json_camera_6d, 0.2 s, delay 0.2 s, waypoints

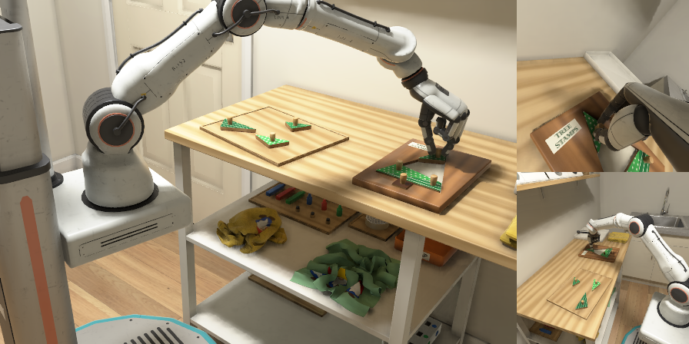R 466 -61 1476, 1 89 46, 95 14 -28, 2, tips 21 50 177, 22 82 179, 9 65 89, -15 61 80, -31 59 72. Camera 639, 1 -90 -44
{"arm": {"position": [0.466, -0.061, 1.476], "rotation": [0.312, -0.438, 0.843, 0.950, 0.135, -0.281], "gripper": 0.002, "thumb": [0.021, 0.050, 0.177], "index": [0.022, 0.082, 0.179], "middle": [0.009, 0.065, 0.089], "ring": [-0.015, 0.061, 0.080], "little": [-0.031, 0.059, 0.072]}}

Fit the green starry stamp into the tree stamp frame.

{"arm": {"position": [0.466, -0.061, 1.476], "rotation": [0.312, -0.438, 0.843, 0.950, 0.136, -0.281], "gripper": 0.008, "thumb": [0.021, 0.045, 0.177], "index": [0.021, 0.088, 0.179], "middle": [0.009, 0.064, 0.090], "ring": [-0.015, 0.060, 0.081], "little": [-0.031, 0.059, 0.073]}}
